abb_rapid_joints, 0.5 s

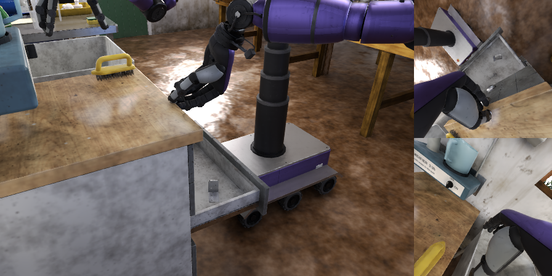R joints 67 5 -35 87 19 -105 36, 911 -97 1042, 0 0 -100, 100 0 0, 168, tips 26 -18 216, 37 182 218, 7 183 219, -22 184 213, -49 181 180. L joints 64 69 -70 127 71 -57 -119, 700 344 872, 85 -24 -47, 53 35 77, 15, tips 26 -60 218, 37 -101 219, 7 -102 220, -21 -102 213, -48 -106 191. Torso joints 416. Camera 1085 1249 1312, -41 -76 -51, -88 48 0
T_ROB_R: MoveAbsJ [66.9,5.1,-34.7,86.8,18.7,-104.9,35.5], vmax, fine, tool0;
T_ROB_R: g_MoveTo 168.0;
T_ROB_R: Set_thumb [26.1,-18.5,216.2];
T_ROB_R: Set_index [36.9,182.3,218.3];
T_ROB_R: Set_middle [6.9,183.1,219.3];
T_ROB_R: Set_ring [-21.9,183.8,212.8];
T_ROB_R: Set_little [-49.1,180.7,180.0];
T_ROB_L: MoveAbsJ [63.6,69.0,-69.7,127.2,71.3,-57.2,-118.7], vmax, fine, tool0;
T_ROB_L: g_MoveTo 15.1;
T_ROB_L: Set_thumb [25.9,-60.3,218.0];
T_ROB_L: Set_index [36.7,-101.5,219.2];
T_ROB_L: Set_middle [7.1,-101.7,219.5];
T_ROB_L: Set_ring [-21.5,-102.2,212.7];
T_ROB_L: Set_little [-48.0,-106.1,190.9];
Set_torso [415.8];

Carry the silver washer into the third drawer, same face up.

T_ROB_L: MoveAbsJ [63.6,69.0,-69.7,127.1,71.4,-57.3,-118.8], vmax, fine, tool0;
T_ROB_L: g_MoveTo 7.3;
T_ROB_L: Set_thumb [26.5,-63.2,217.2];
T_ROB_L: Set_index [36.7,-95.7,219.3];
T_ROB_L: Set_middle [7.1,-95.7,218.5];
T_ROB_L: Set_ring [-21.5,-96.0,212.8];
T_ROB_L: Set_little [-48.1,-99.8,191.0];
